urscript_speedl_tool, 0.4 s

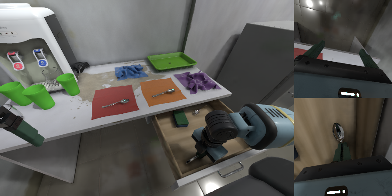R 232 491 166, 3 100 -7, 40 -7 -92, 5. L -306 232 90, 0 100 0, -96 0 -30, 110. Base. Head -17 43. Camera 514, 0 68 73, 100 0 0

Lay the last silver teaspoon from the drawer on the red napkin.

speedl(in_tool([-0.005, -0.009, -0.149, 0.00, 0.00, 0.00]), a=5) # right
rq_move(254) # right
speedl(in_tool([0.000, 0.000, 0.000, 0.00, 0.00, 0.00]), a=5) # left
rq_move(0) # left
set_base([0.000, 0.000, 0.000])
set_head([0.00, 0.00])
